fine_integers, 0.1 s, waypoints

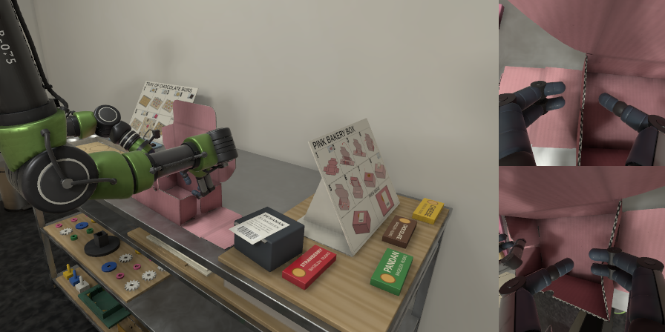R 505 -58 73, 21 42 -88, 11 -91 -41, 21, tips 0 -19 130, 12 18 131, -12 19 131. L 521 120 62, 58 0 -82, 2 -100 1, 44, tips 0 31 129, 12 -29 131, -12 -30 131. Base. Camera -11 -745 463, 69 63 -35, 68 -73 2
50495,-5814,7345,-26915,-928,-3199,2057,0,-1938,12981,1151,1767,13102,-1152,1890,13105,52102,12036,6178,29911,288,9511,4354,0,3103,12940,1152,-2949,13067,-1152,-2974,13056,0,0,0

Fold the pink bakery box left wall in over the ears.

50495,-5814,6345,-26756,-984,-3007,3236,0,-1880,12930,1151,3351,13668,-1152,2723,13479,51480,14183,9178,29905,108,7201,4359,0,3144,12904,1152,-2947,13069,-1152,-2930,13034,6,-1,-4
